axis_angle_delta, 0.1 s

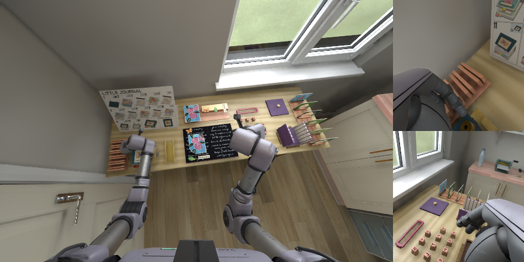R 455 -232 1152, 42 8 -90, 18 -98 0, 96, tips 15 -12 123, 26 105 124, 5 106 125, -16 106 122, -40 102 103. L 429 409 892, 1 -1 -100, -8 -100 1, 12, tips 15 -27 124, 22 -66 125, 5 -43 74, -11 -40 66, -27 -37 59. Base. Camera 216 0 1722, 37 0 -93, 1 -100 0

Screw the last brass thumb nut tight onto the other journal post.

right position: 0.0 0.0 0.0; rotation: 0.79 0.47 0.40 0.1
left position: 0.1 -0.2 0.0; rotation: 0.02 0.02 1.00 27.0; gripper: 1.3; thumb: 0.0 0.0 0.0; index: 0.0 0.0 0.0; middle: 0.0 0.0 -0.1; ring: 0.0 0.0 0.0; little: 0.0 0.0 0.0
base: 0.0 0.0 0.0
